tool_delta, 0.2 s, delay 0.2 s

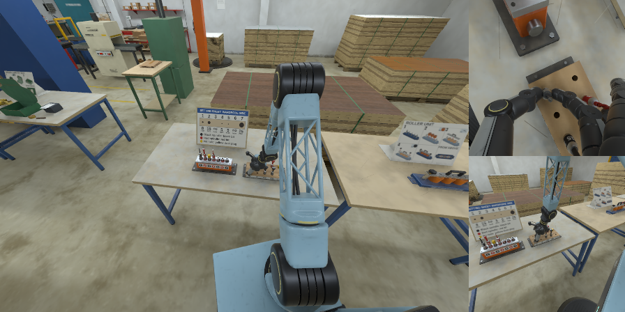R 115 847 705, -29 91 29, 59 -7 81, 13, tips 0 -19 175, 30 114 166, 0 17 177, -30 114 165. Camera 908, 0 71 71, 100 0 0

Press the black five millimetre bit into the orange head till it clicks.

R511502475500500500487t500522490i500490507m500466482r500489507
